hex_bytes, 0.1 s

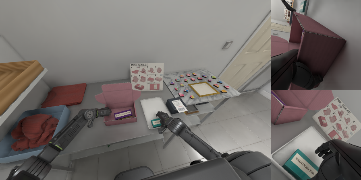R 177 625 307, 2 99 13, -25 -12 96, 69, tips 12 -2 104, 18 81 105, 3 80 105, -10 81 102, -23 80 90. L -233 661 386, -15 85 51, -98 -5 -20, 4, tips 13 -31 103, 16 -48 104, 4 -49 104, -10 -49 101, -23 -48 92. Base. Camera 1521, 0 71 71, 100 0 0

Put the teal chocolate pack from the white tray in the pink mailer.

800800800800800800234800800800800800800800800800800800800800800800800800800800800800FFF800800800800800800800800800800800800800800800800800800
